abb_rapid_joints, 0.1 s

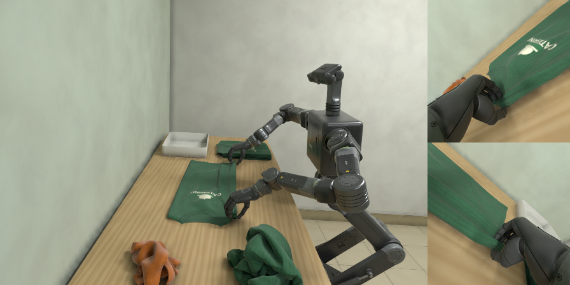R joints 84 78 -104 129 -159 51 -101, 445 -305 28, 21 0 -98, 98 0 21, 25, tips 15 26 125, 21 66 125, 4 66 125, -13 66 122, -28 68 109. L joints 52 77 -68 127 24 -54 70, 453 306 27, 20 0 -98, -98 0 -20, 25, tips 15 -26 124, 21 -66 125, 4 -66 125, -12 -66 121, -28 -68 109. Torso joints 239. Base. Camera 515 1469 678, 3 -96 -29, -100 -5 5
T_ROB_R: MoveAbsJ [83.7,78.4,-103.7,129.1,-159.2,51.4,-100.5], vmax, fine, tool0;
T_ROB_R: g_MoveTo 24.5;
T_ROB_R: Set_thumb [14.9,26.3,124.6];
T_ROB_R: Set_index [21.2,65.9,125.2];
T_ROB_R: Set_middle [3.9,65.7,125.0];
T_ROB_R: Set_ring [-12.5,66.1,121.8];
T_ROB_R: Set_little [-27.9,67.6,109.1];
T_ROB_L: MoveAbsJ [52.1,76.7,-68.2,127.5,24.1,-54.4,70.1], vmax, fine, tool0;
T_ROB_L: g_MoveTo 24.6;
T_ROB_L: Set_thumb [14.7,-26.4,124.4];
T_ROB_L: Set_index [21.0,-66.0,125.4];
T_ROB_L: Set_middle [3.8,-65.9,124.9];
T_ROB_L: Set_ring [-12.5,-65.9,121.5];
T_ROB_L: Set_little [-27.6,-68.1,109.3];
Set_torso [239.4];
Set_base [0.0,0.0,0.0];

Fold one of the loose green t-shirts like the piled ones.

T_ROB_R: MoveAbsJ [85.1,79.7,-102.8,130.5,-156.6,52.2,-102.5], vmax, fine, tool0;
T_ROB_R: g_MoveTo 29.2;
T_ROB_R: Set_thumb [14.9,25.3,124.6];
T_ROB_R: Set_index [21.2,67.9,125.1];
T_ROB_R: Set_middle [3.9,67.6,125.0];
T_ROB_R: Set_ring [-12.5,68.1,121.8];
T_ROB_R: Set_little [-27.9,70.6,109.1];
T_ROB_L: MoveAbsJ [53.2,77.8,-67.4,128.8,26.4,-55.3,69.1], vmax, fine, tool0;
T_ROB_L: g_MoveTo 29.7;
T_ROB_L: Set_thumb [14.7,-25.4,124.4];
T_ROB_L: Set_index [21.0,-68.0,125.4];
T_ROB_L: Set_middle [3.8,-67.9,124.9];
T_ROB_L: Set_ring [-12.5,-67.9,121.5];
T_ROB_L: Set_little [-27.6,-70.1,109.3];
Set_base [0.0,0.1,0.0];
